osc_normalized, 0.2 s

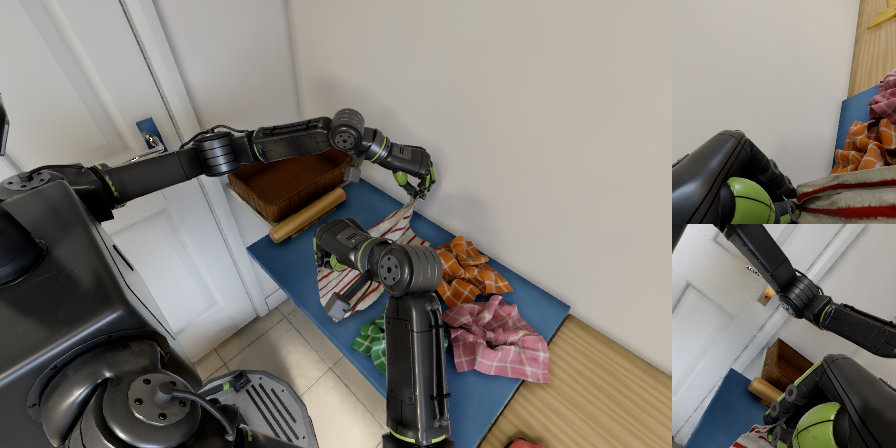R 372 -94 177, 2 40 -91, 4 91 41, 0, tips 14 38 125, 25 48 125, 3 48 126, -13 48 122, -28 49 109. L 648 -97 174, 31 -17 -94, -53 79 -31, 0, tips 14 -39 125, 19 -52 126, 3 -48 126, -12 -47 121, -27 -49 109. Base. Camera 148 -406 669, 44 54 -72, 74 -67 -4

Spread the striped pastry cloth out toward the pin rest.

[0.003, 0.094, -0.093, -0.013, -0.008, 0.012, 1.00, 0.000, 0.000, 0.000, 0.000, 0.000, 0.000, 0.000, 0.000, 0.000, 0.000, 0.000, 0.000, 0.000, 0.000, 0.000, -0.001, 0.091, -0.094, 0.024, 0.032, -0.012, 0.99, 0.000, 0.000, 0.000, 0.000, 0.000, 0.000, 0.000, 0.000, 0.000, 0.000, 0.000, 0.000, 0.000, 0.000, 0.000, 0.000, 0.000, 0.000]
